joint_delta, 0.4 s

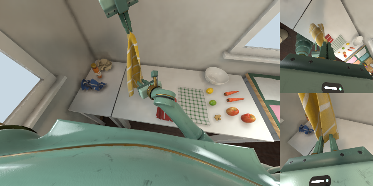R joints 13 11 -48 120 18 -70 37, 412 48 315, 70 54 -48, 61 -79 1, 20. L joints 123 32 -106 93 139 -89 114, 491 112 551, 17 -20 -96, 47 -84 26, 3. Torso joints 480. Base. Head 8 60. Camera 94 9 745, 50 7 -87, 14 -99 0

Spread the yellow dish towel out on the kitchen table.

R501499498494500504499500 L500500500500500500500497 B500500500
